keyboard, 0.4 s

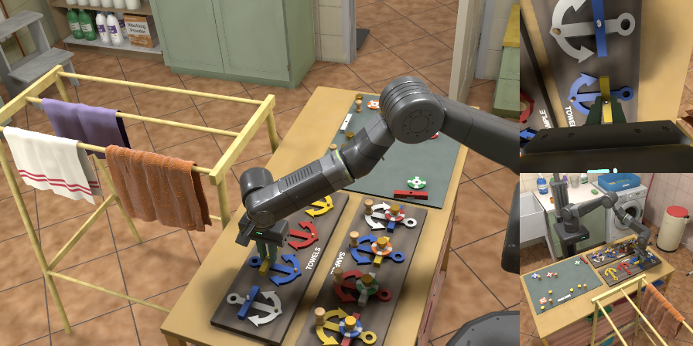R -101 1050 947, 0 100 0, -91 0 41, 15. Base. Camera 1109, -7 64 77, 99 12 0

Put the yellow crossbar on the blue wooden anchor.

> f9 x6
